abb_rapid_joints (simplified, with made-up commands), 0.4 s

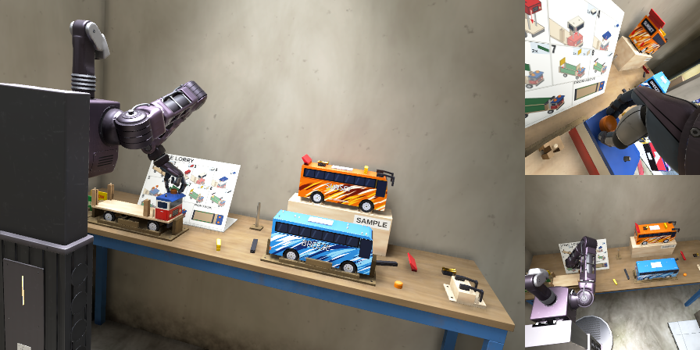R joints 114 9 -141 115 84 -75 165, 438 -111 950, 0 0 -100, 39 -92 0, 30, tips 13 18 104, 20 60 105, 6 61 106, -9 35 48, -19 35 43. Torso joints 710. Base. Camera -913 -806 1358, 95 24 -20, 27 -96 11
MoveAbsJ [114.2,9.5,-140.7,114.7,84.0,-74.8,165.1], v10, fine, tool0;
g_MoveTo 30.0;
Set_thumb [12.6,17.9,104.4];
Set_index [20.0,59.8,105.0];
Set_middle [5.6,61.2,105.8];
Set_ring [-8.7,34.6,47.9];
Set_little [-18.7,34.6,43.2];
Set_torso [710.3];
Set_base [0.0,0.0,0.0];

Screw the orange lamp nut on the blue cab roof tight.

MoveAbsJ [115.1,22.7,-143.6,130.1,46.8,-67.0,140.0], v200, fine, tool0;
g_MoveTo 29.9;
Set_thumb [12.8,17.4,104.4];
Set_index [20.1,59.7,105.0];
Set_middle [5.6,60.3,105.6];
Set_ring [-8.7,34.1,53.2];
Set_little [-17.5,33.1,49.0];
Set_base [0.1,0.2,0.0];
